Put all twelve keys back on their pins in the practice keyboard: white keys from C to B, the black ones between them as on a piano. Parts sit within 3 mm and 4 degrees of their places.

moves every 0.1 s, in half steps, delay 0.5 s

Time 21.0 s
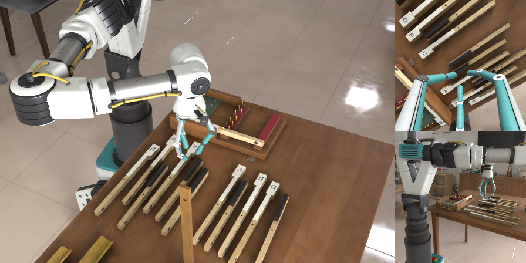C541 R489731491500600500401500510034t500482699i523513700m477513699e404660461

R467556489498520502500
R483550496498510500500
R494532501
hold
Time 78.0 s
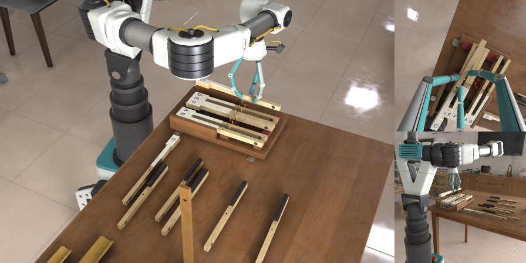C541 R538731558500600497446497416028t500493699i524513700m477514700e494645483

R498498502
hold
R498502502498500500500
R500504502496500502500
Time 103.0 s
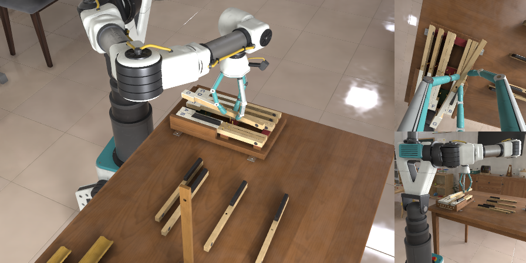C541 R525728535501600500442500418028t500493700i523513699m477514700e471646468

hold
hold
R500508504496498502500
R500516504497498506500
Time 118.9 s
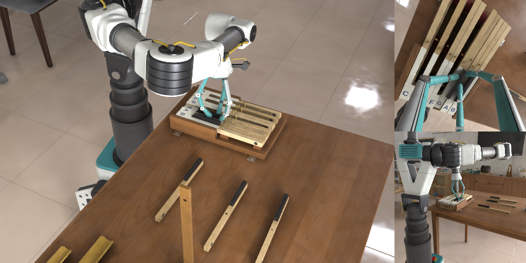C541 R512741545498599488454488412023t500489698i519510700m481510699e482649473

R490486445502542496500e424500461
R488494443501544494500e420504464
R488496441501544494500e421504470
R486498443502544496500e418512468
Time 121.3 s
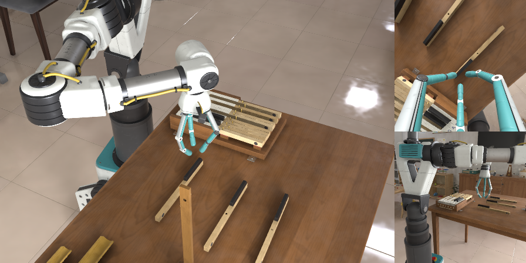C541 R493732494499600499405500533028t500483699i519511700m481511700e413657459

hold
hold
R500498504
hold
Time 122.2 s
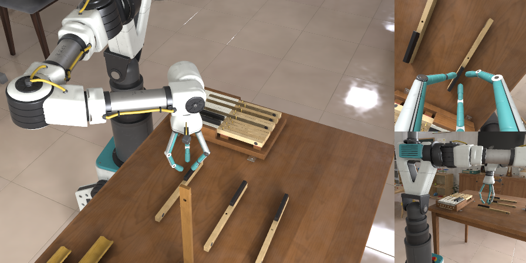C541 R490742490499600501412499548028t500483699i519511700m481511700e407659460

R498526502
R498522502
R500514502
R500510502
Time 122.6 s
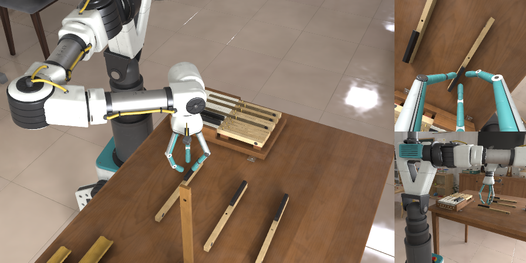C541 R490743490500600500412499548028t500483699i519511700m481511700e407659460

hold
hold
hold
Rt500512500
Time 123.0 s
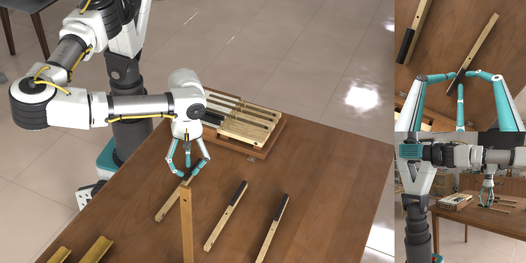C541 R490748490500600500412500548028t500483699i519511700m481511700e408660460

hold
R498498502t500510500
Rt500509499i501499500m499499500
Rt500512497m499497500
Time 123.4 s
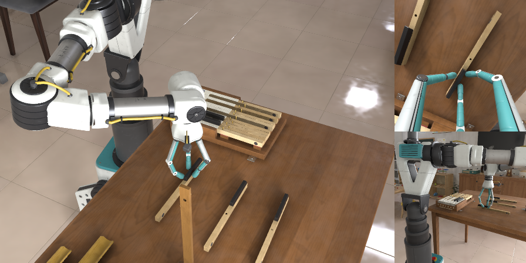C541 R490749490500600500412500548028t500483699i519511700m481511700e408660460

Rt500514495i501497499m499495499
Rt500515493i501494499m499492499
Ri501491498m499489498
Rt500513493i501488498m500485498
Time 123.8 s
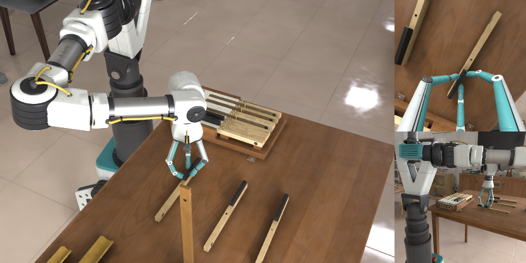C541 R490749490500600500412500548022t500492700i519512700m481513700e408660460

hold
hold
hold
R500474504
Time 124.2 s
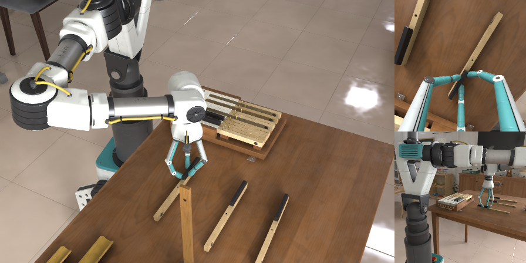C541 R490750490500600500412500548022t500496699i519514700m480514700e408660460

R500450504500498500500
R505420510500494500500
R512408519498486500500
R527412531498474500500
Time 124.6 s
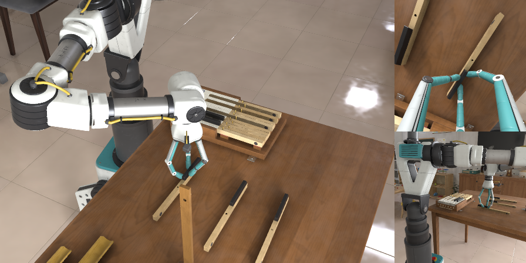C541 R490750490500600500412500548022t500494698i519512699m480511699e408660460

R537428545498464500500
R542450554498458500500e567476487
R542466558498454500500e571474491
R540480558498454500500e570476493
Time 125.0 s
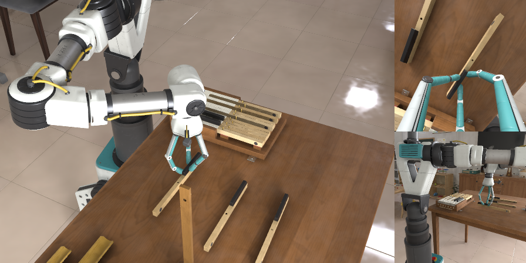C541 R490741491500600500411500546022t500494698i519512699m480511699e408659460

R538490559498454500500e572480497
R534496559498454500500e568480499
R532498561498454500500e568484501
R530498563498454500500
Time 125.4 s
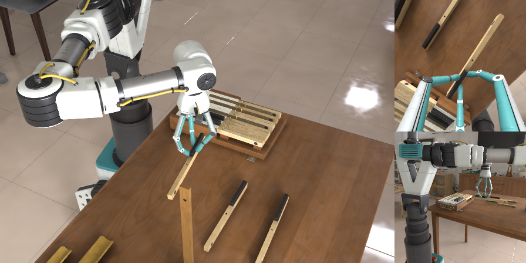C541 R496730498501600499404501526022t500494698i519512699m480511699e419655458

R528498564498456500500
R526498564498456500500
R524496564498456500500
R523496566498454500500
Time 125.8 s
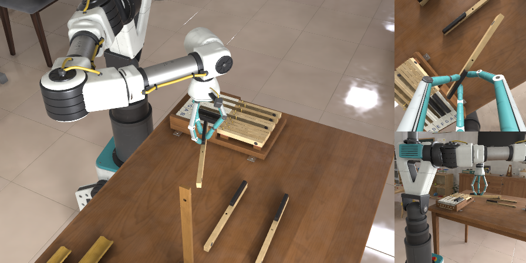C541 R503728507501600498400501498022t500494698i519512699m480511699e433651458

R521498568498454500500e568484515
R519498568498454500500
R515498569498454500500
R513496569498454500500
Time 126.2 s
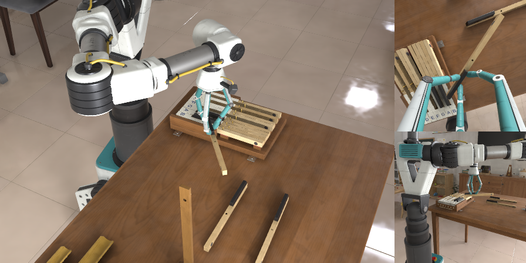C541 R508728517501600497403500475022t500494698i519512699m480511699e443649459

R511496571498454500500
R509498571498456500500
R507498572496456500500
R505502566496460500500
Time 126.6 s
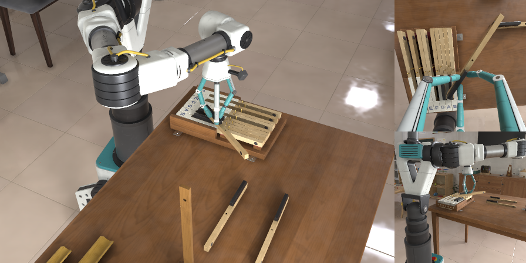C541 R512728529501600496416499446022t500494698i519512699m480511699e460646463

R504506560498464500500e553494531
R502518544500474502500
R499526530500482502500
R498522516
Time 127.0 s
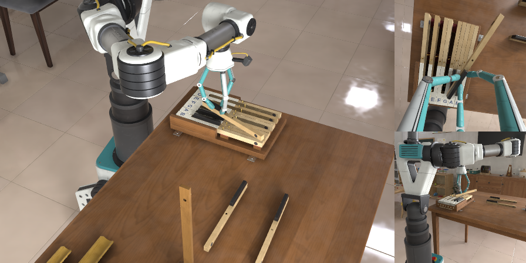C541 R514728541502600495433498426022t500494698i519512699m480511699e473644469

hold
hold
hold
hold
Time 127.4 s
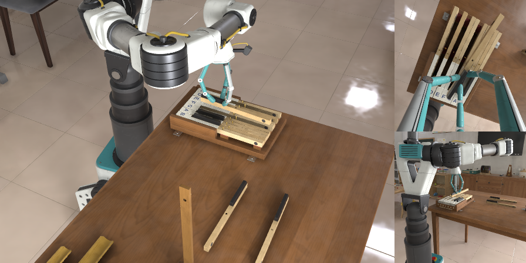C541 R515730550503600494450496414022t500494698i519512699m480511699e482644474

R500502500498494500500
R500504498498490500500
R500508498498490500500
R500508500
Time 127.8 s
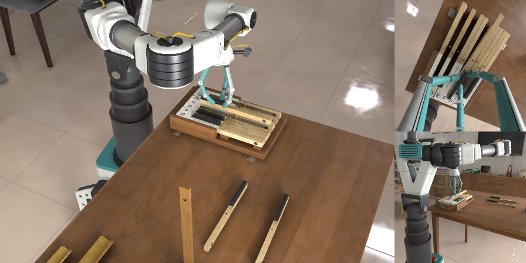C541 R514732552502600494452496412022t500494698i519512699m480511699e483645474

R498510502
R498510504
R498512502
R498512502
R500514502
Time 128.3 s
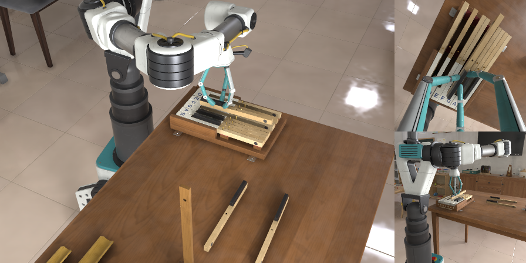C541 R514734551502600493456495410022t500494698i519512699m480511699e483646474

R500514502
R500514502500500502500
R500512502500500504500
R500510502
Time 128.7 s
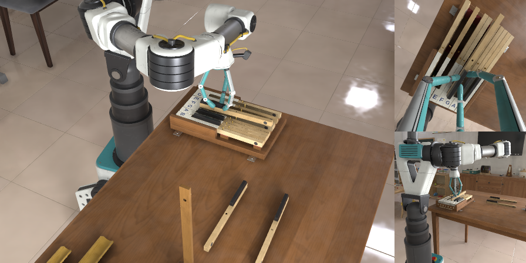C541 R514736551502600493456495410022t500494698i519512699m480511699e483647474

R500510502502500504500
hold
hold
hold
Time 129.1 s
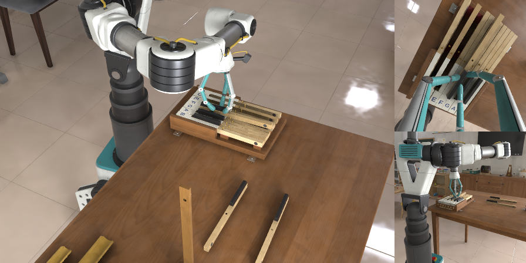C541 R515739551502600493456495410022t500494698i519512699m480511699e484649474

hold
Rt500489499i500498501m501500500
Rt500491498i500497502m502500501
R500498502t500491498i500496502
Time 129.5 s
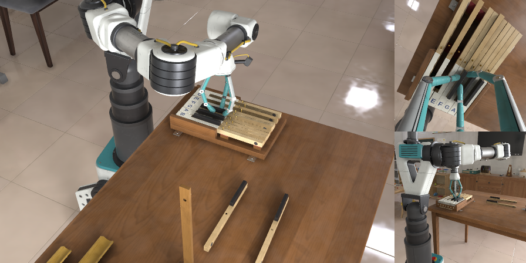C541 R515741551499600495457495410022t500494698i519512699m480511699e483650474

Rt500495501
Rt500499502i500495500m500500499
Rt500502502i501496498m499500499
Ri502496497
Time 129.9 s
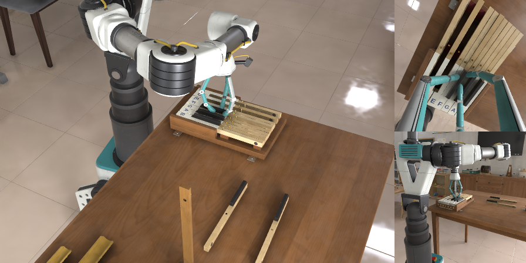C541 R515741551499600495457495410024t500489697i519512700m481511699e483650474

Ri503497496
Rt500501500
Rt500501500
Rt500502500i500496501
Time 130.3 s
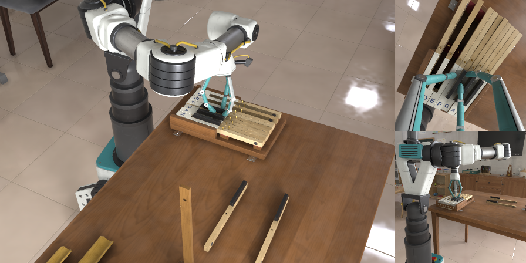C541 R515741551499600495456495410027t500483698i518511701m482511699e483650474

Ri499496503
Ri494494503
Rt500499500i493494503
R498496500i494495501
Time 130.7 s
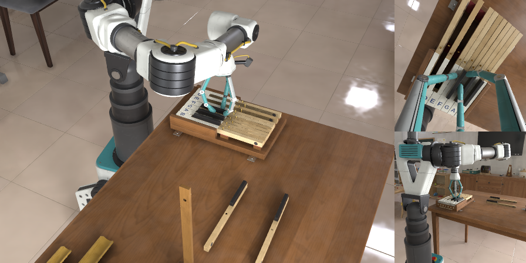C541 R515741551499600495456495410028t500485699i521511697m481511699e483650474

R496492498i497496499
R496474498i499497496
R497456494500504500500i506501497
R500448476500514500500i509504497
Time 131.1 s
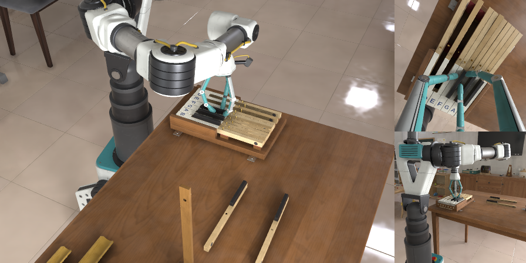C541 R515740551500600495456495410025t500486699i518510701m481511699e483650474

R501454452500528500500t500499500i505504499e438480466
R503470431500538498500t500498501i499501501e424490459
R504486423500542498500e422500462
R504496419500544498500i497499501e422508466
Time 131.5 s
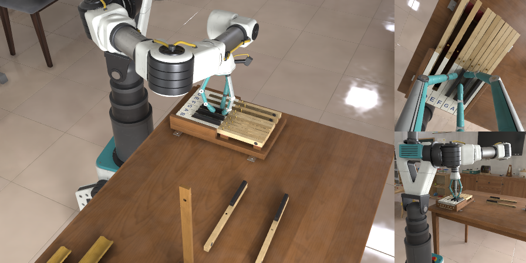C541 R514737550500600495456495410024t500485699i517508699m481511699e482648473

R506498419500546498500t500499500
R506498419500546498500
R504498419500546498500
R504498419502546498500
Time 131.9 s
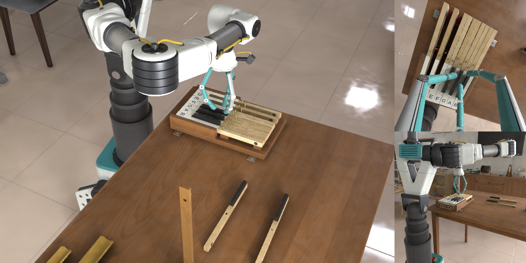C541 R515731540499600495440496420029t500483699i521511699m481511699e471646468

R504498419502546498500
R506498419500544498500
R506498419500544498500
R506498419500546498500
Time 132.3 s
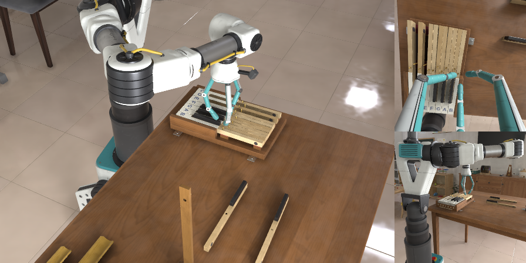C541 R516731527499600496422497437028t500482699i519511699m481511699e462647464

R504496419500546498500
R504496419500546500500
R504496421500546500500e463504496
R506498419500546498500e468502497
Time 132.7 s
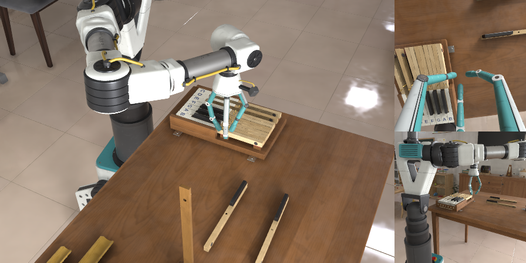C541 R518731513499600497408498460028t500482699i519511699m481511699e450650460

R506498419500544498500
R506496419500544498500
R504498419500546500500
R504502419500546500500
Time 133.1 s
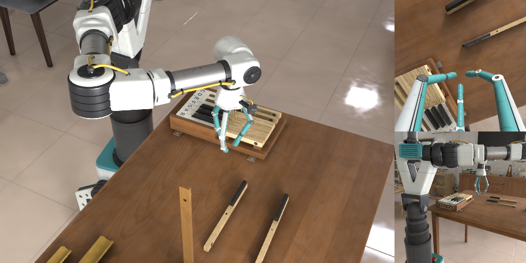C541 R519731498499600498401499487028t500482699i519511699m481511699e442652458

R504508421500544500500
R503522429500540498500
R502536441500534498500
R500546464500522498500
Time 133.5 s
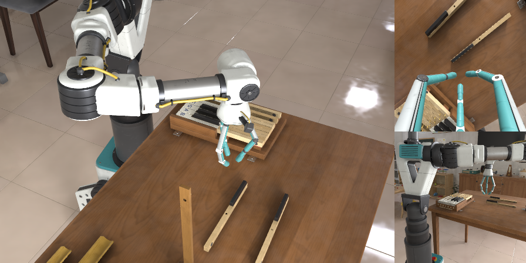C541 R520731482499600500402499518028t500482699i519511699m481511699e435652458

R500546482
R500532496498504500500
hold
hold
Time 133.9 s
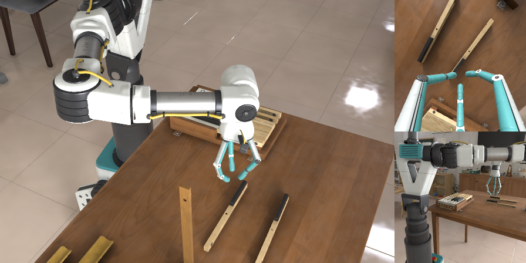C541 R521734470499600500408499539028t500482699i519511699m481511699e434653457

hold
R500506504
R500516504500498498500
R500524504
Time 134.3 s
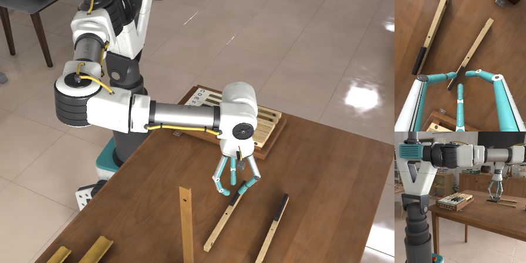C541 R521741466500600500411499546028t500482699i519511699m481511699e433656457

R498526502e500502500
R498524502
R500520502
R498516502
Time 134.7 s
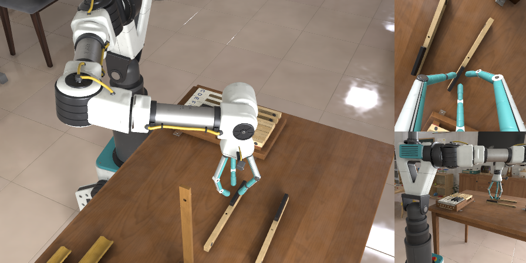C541 R521743467500600500411500546028t500482699i519511699m481511699e434656457

R498512502
hold
hold
hold
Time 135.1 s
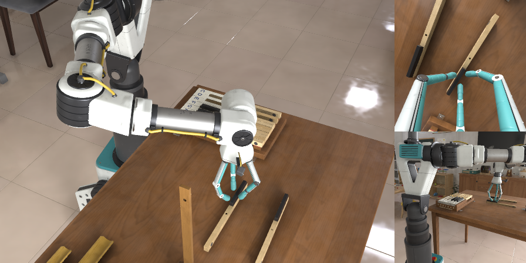C541 R522747467500600500411500545028t500482699i519511699m481511699e434656457

Rt500513499
hold
Rt500511499
Rt500510498
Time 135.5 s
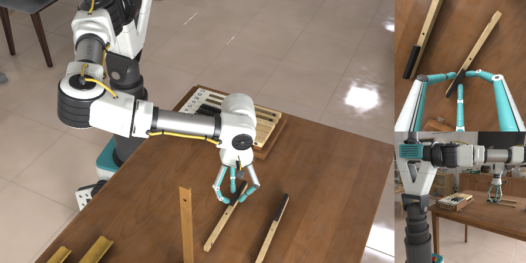C541 R521749467500600500411500545028t500482699i519511699m481511699e435657457

Rt500512497i500498500m499497500
Rt500514496i500496500m499494500
Rt500514495i500493500m499491500
Ri500490500m500488500
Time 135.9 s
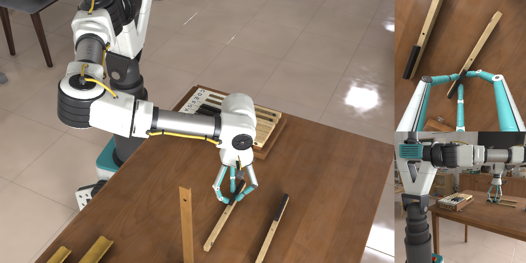C541 R522749467500600500411500545023t500492699i519512699m481513699e435657457

Rt500514494i500487499m500485499
hold
hold
R500474502
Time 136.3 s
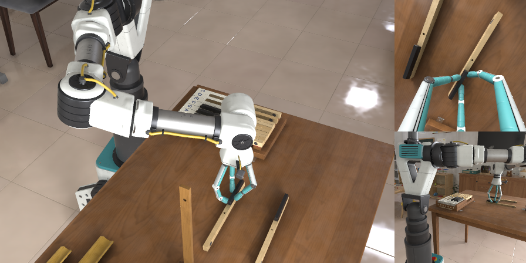C541 R522749467500600500411500545022t500496699i519514700m480514700e434657457

R500448504
R500416516500494500500
R497400534498486500500
R498406560498474500500
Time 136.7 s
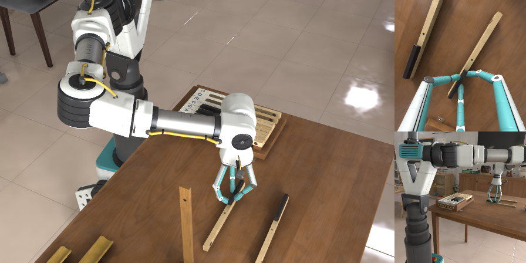C541 R521749467500600500411500545022t500494700i520512700m481513701e434657457

R499424587498462500500
R498452601498456500500e520482502
R499474607498452502500e530482503
R497488607498452502500
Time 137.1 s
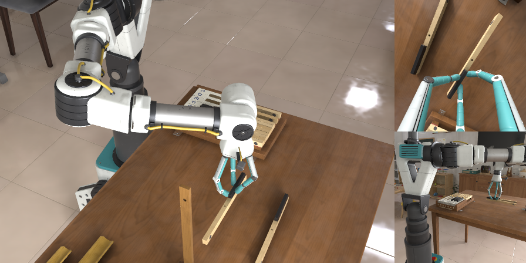C541 R521738468501600500409500543022t500494700i519512701m480511701e433655457

R497494609498452502500
R497496609498452500500
R499496607498452500500
R499498607498452500500
